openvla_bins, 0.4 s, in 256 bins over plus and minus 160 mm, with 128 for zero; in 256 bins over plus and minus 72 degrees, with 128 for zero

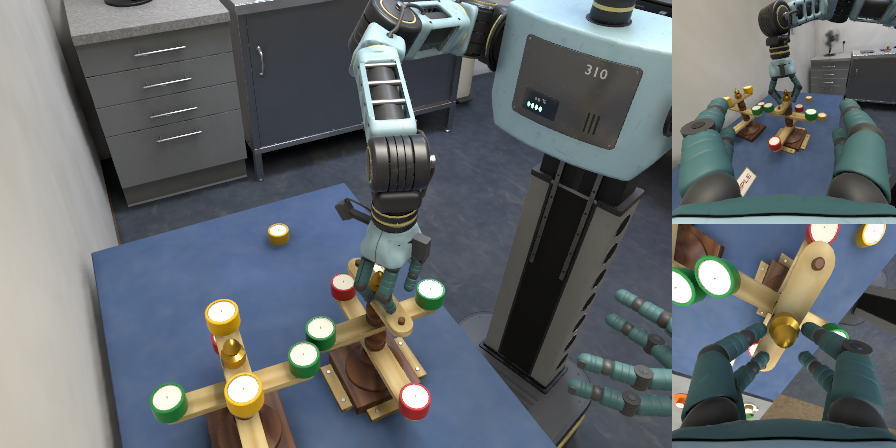R 78 95 780, 2 76 65, 60 -54 60, 35, tips 19 -25 131, 19 26 131, -19 25 131, -19 -25 131. L 294 128 583, -78 -35 53, 63 -40 67, 112, tips 19 66 131, 19 -66 131, -19 -66 131, -19 66 131. Base. Camera 808, -1 -76 -65

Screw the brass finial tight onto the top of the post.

128 120 138 127 58 70 79 128 128 128 128 128 128 128 128 128 128 128 128 128 128 128 128 128 128 255 128 128 128 128 128 128 128 128 128 128 128 128 128 128 128
